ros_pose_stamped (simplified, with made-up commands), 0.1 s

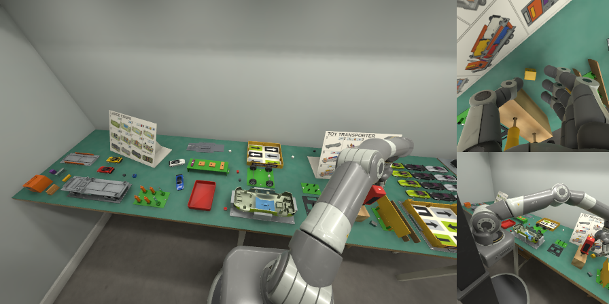R 553 -559 72, -6 -6 -100, -64 -76 9, 37, tips 0 -31 176, 30 29 178, 0 29 178, -30 29 178. Base. Camera 21 162 810, 70 5 -71, 8 -100 0
pose: {position: {x: 0.5531, y: -0.5593, z: 0.0717}, orientation: {x: 0.938, y: -0.343, z: -0.017, w: 0.040}}
gripper: {position: 0.0370}
thumb: {thumb_x: 0.0000, thumb_y: -0.0313, thumb_z: 0.1758}
index: {index_x: 0.0303, index_y: 0.0294, index_z: 0.1779}
middle: {middle_x: 0.0000, middle_y: 0.0290, middle_z: 0.1782}
ring: {ring_x: -0.0303, ring_y: 0.0295, ring_z: 0.1777}
base: {forward: 0.0000, left: 0.0000, turn_left: 0.000}

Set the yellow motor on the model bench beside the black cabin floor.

pose: {position: {x: 0.5536, y: -0.5589, z: 0.0683}, orientation: {x: 0.939, y: -0.342, z: -0.017, w: 0.040}}
gripper: {position: 0.0367}
thumb: {thumb_x: 0.0000, thumb_y: -0.0312, thumb_z: 0.1757}
index: {index_x: 0.0303, index_y: 0.0297, index_z: 0.1778}
middle: {middle_x: 0.0000, middle_y: 0.0291, middle_z: 0.1781}
ring: {ring_x: -0.0303, ring_y: 0.0295, ring_z: 0.1776}
base: {forward: 0.0001, left: 0.0000, turn_left: 0.000}
